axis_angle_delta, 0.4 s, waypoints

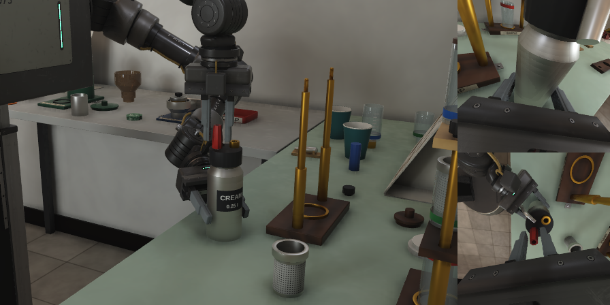R 570 6 198, 0 0 -100, 92 38 0, 26. L 584 16 46, 77 -55 -34, -58 -82 0, 66. Camera 1044 -827 454, -46 84 -29, 88 48 2

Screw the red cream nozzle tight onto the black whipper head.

right position: 0.0 0.0 0.1; rotation: -0.01 0.00 1.00 6.9; gripper: 0.0
left position: 0.0 0.0 0.1; rotation: -0.35 -0.92 0.19 0.1; gripper: 5.6
